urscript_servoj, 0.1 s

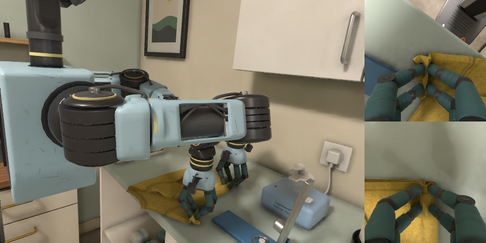R joints 93 21 -108 66 -80 75 -46, 570 -123 895, 0 0 -100, 0 -100 0, 10, tips 19 -13 130, 19 13 130, -19 13 130, -19 -13 130. L joints 96 -21 -109 69 103 -73 29, 359 -181 894, 0 0 -100, -53 85 0, 1, tips 18 10 128, 19 -7 127, -19 -8 128, -19 8 128. Torso joints 694. Base. Camera -47 -575 1288, 62 74 -25, 78 -63 8
servoj([1.6273, 0.3606, -1.8913, 1.1584, -1.3995, 1.3154, -0.8010]) # right
rq_move(233) # right
set_thumb([0.019, -0.013, 0.130]) # right
set_index([0.019, 0.013, 0.130]) # right
set_middle([-0.019, 0.013, 0.130]) # right
set_ring([-0.019, -0.013, 0.130]) # right
servoj([1.6739, -0.3730, -1.8950, 1.1987, 1.7969, -1.2697, 0.5114]) # left
rq_move(253) # left
set_thumb([0.018, 0.010, 0.128]) # left
set_index([0.019, -0.007, 0.127]) # left
set_middle([-0.019, -0.008, 0.128]) # left
set_ring([-0.019, 0.008, 0.128]) # left
set_torso([0.694])
set_base([0.000, 0.000, 0.0000])

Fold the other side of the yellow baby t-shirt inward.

servoj([1.6215, 0.3535, -1.8923, 1.1483, -1.3989, 1.3144, -0.8037]) # right
rq_move(255) # right
set_thumb([0.019, -0.008, 0.128]) # right
set_index([0.019, 0.004, 0.126]) # right
set_middle([-0.019, 0.004, 0.126]) # right
set_ring([-0.019, -0.005, 0.127]) # right
servoj([1.6696, -0.3718, -1.8989, 1.1992, 1.7948, -1.2665, 0.5103]) # left
rq_move(255) # left
set_thumb([0.018, 0.003, 0.126]) # left
set_index([0.019, 0.001, 0.124]) # left
set_middle([-0.019, 0.001, 0.124]) # left
set_ring([-0.019, -0.002, 0.124]) # left
set_base([0.000, 0.000, 0.0002])
